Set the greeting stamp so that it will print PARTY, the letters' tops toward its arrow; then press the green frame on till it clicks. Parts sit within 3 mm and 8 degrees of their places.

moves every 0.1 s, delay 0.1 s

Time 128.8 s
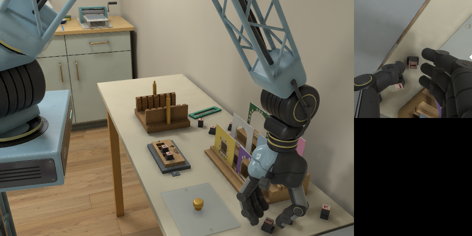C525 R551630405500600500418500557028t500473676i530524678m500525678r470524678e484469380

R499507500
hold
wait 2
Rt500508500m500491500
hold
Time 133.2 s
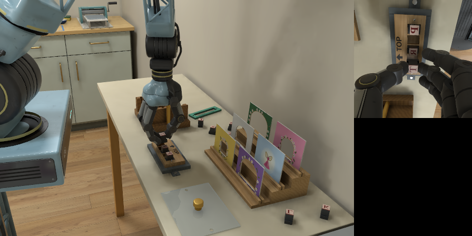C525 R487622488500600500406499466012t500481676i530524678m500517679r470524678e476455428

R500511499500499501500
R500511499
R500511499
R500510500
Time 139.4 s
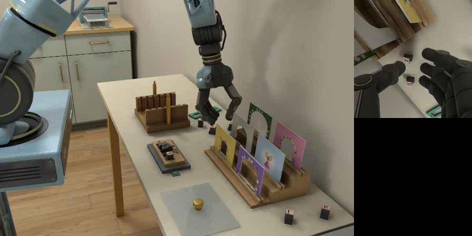C525 R531615510519598494406520528027t500474676i530524678m500524678r470524678e480461447

R446500472501472514500
R451500467500473514500
R455501463499475513500
R458504460498478512500
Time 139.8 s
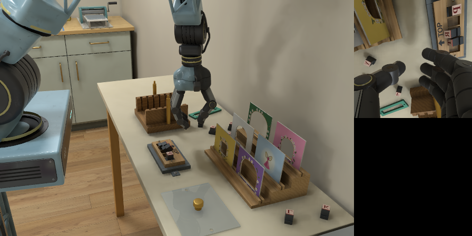C525 R506614497501600500401501485027t500474676i530524678m500524678r470524678e479457426

R466508466498483509500
R479511479499491505500
R490511490499497503500
R496507497
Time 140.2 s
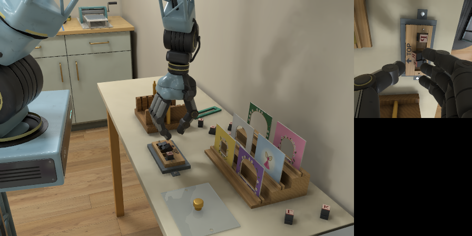C525 R495617486492600497406492466027t500474676i530524678m500524678r470524678e479457420

R498504498
R499502499500500500500
hold
hold
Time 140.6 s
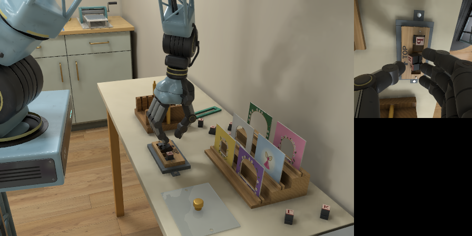C525 R493619485491600496407490465027t500474676i530524678m500524678r470524678e481458420

Rt500494500i500510500m500492500r500511500
Ri500512501m500490500r500512501
Ri500512501m500492500r500513501
Ri500513500r500513500
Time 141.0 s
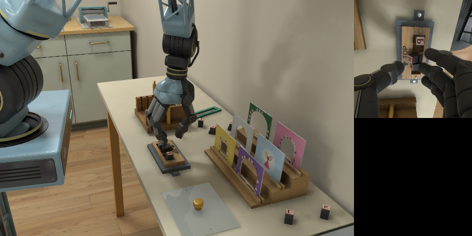C525 R493619485491600496407490465024t500469676i530533679m500517679r470533678e481458420

Ri500512500r500512500
Ri500512499r500512499
hold
hold
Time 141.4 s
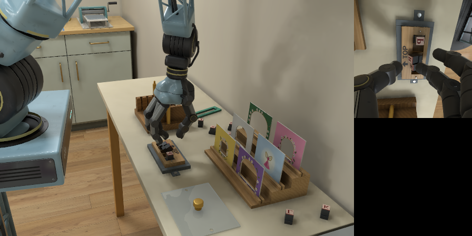C525 R493619485491600496407490465024t500468676i530547678m500515678r470548678e481458420

hold
Ri500501500
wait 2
R501507499
R501513499
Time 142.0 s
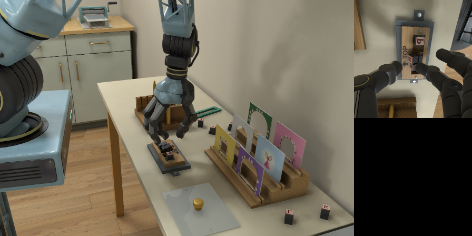C525 R494619485491600496407490465024t500468676i530550678m500515678r470550678e481458420

R501516500
R500513500
R500509500
R500505500
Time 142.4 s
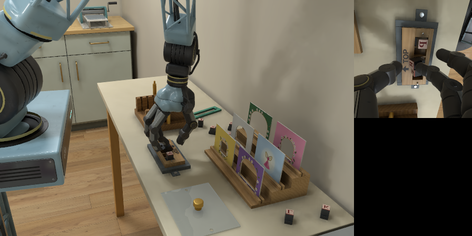C525 R494625485491600496407490465024t500468676i530550678m500515678r470551678e485462423

R498502499
R497502498m500499500
R496502498
R495501498
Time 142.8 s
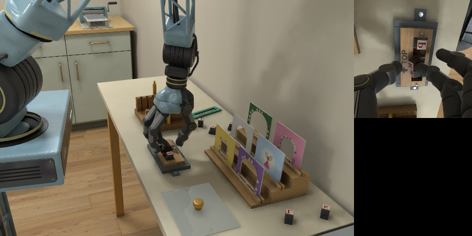C525 R493626484491600496407490465023t500468676i530550678m500515678r470551678e486462423

R495502498
R496502498
R496502499
R496502499
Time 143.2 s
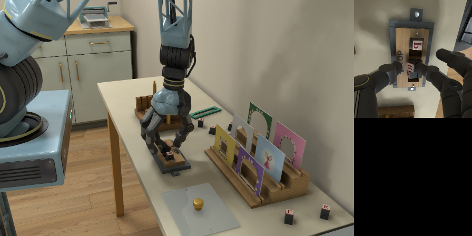C525 R491627484491600496407490465023t500468676i530550678m500514678r470551678e485462424

R496503499m500501500
R497503499m500502500
R498502499m500503501
R498502499m500504502
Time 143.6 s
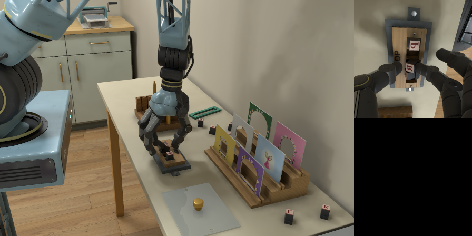C525 R490627483491600496407490465022t500468676i530550678m500513677r470551678e485461425

R497502498m500506503
R497502498
hold
Rm500509504
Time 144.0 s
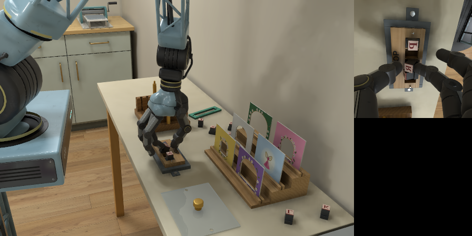C525 R489628483491600496407491465020t500468676i530550678m500511676r470551678e484461425

Rm500510504
Rm500512504
Rm500513505
R501499500499500502500m500514505
R502497501499500504500m500515505
R500499500498500505500m500514504
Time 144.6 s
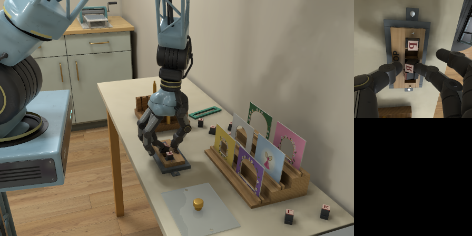C525 R489627483490599496407489466027t500468676i530550678m500518679r470551678e486462423

R498501499498500505500m500499500
R497501499m500491498
R497501499m500490497
R496499499m500493498
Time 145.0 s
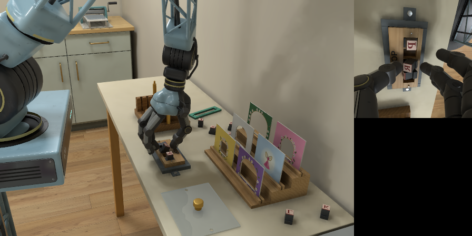C525 R489627483484599494408483466029t500468676i530550678m500520680r470551678e488464422

R496499499
hold
hold
hold
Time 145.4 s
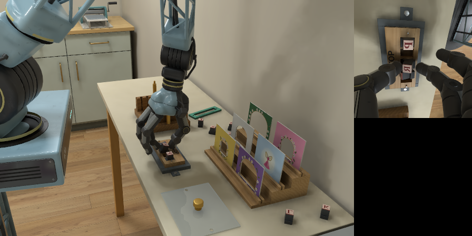C525 R487627482484599494408483466024t500468676i530550678m500515678r470551678e488464422

Rt500514500
hold
hold
Rt500507500
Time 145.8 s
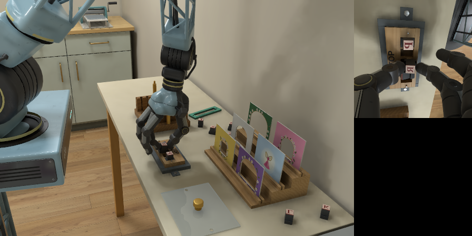C525 R488627482484599494408483466015t500477676i530550678m500516679r470551678e488464422

Rt500508499m500497498
Rt500510499m500494497
Rt500510498m500491496
Rm500487495
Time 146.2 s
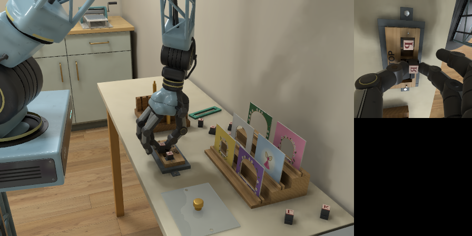C525 R488627482484599494408483466013t500482677i530550678m500519679r470551678e488464422

Rt500507497m500485495
Rt500505496
hold
hold
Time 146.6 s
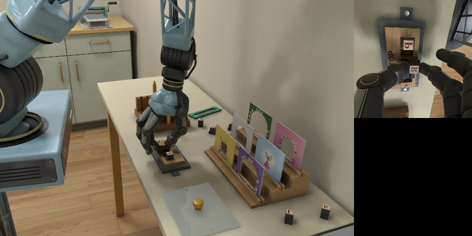C525 R488627482484599494408483466013t500482676i530550678m500518679r470551678e488464422

R501498500
R502497500501500499500
R504498501502500497500
R505499502502499497500
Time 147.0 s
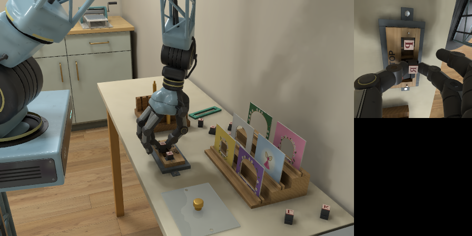C525 R488626482485599494407484466013t500481675i530550678m500517679r470551678e487463421

R504500503501499497500
R503500501
R501502500
R501503500
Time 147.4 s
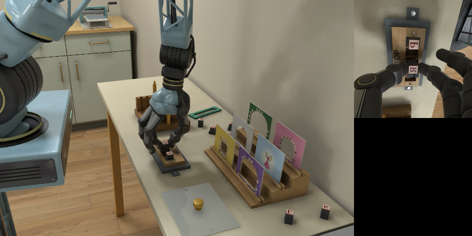C525 R490626483489599496407488465013t500481675i530550678m500517679r470551678e486462423

R501504500
R500504500
R500504500
R500503500
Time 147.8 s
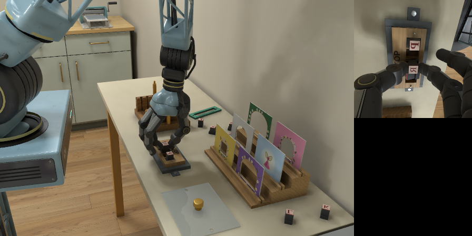C525 R490628483489599496407488465013t500481675i530550678m500517679r470551678e487463423

hold
hold
Rt500488500m500503500
Rt500485499m500504500
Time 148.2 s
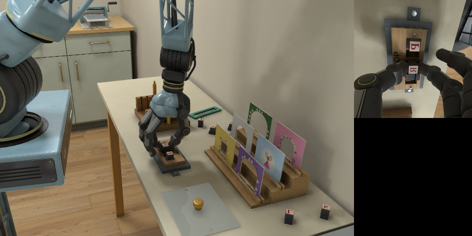C525 R490629483489599496407488465013t500481675i530550678m500517679r470551678e487463424

Rm500506500
Rt500485498m500503500
Rt500487499m500499500
Rt500493501
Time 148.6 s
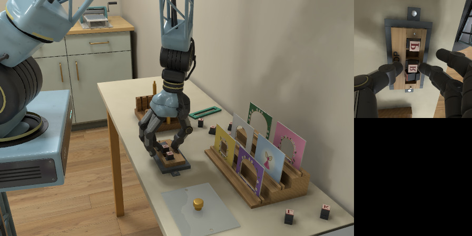C525 R490628483489599496407488465033t500465674i530550678m500521678r470551678e487463424

Rt500503503
hold
Rm500501500
hold
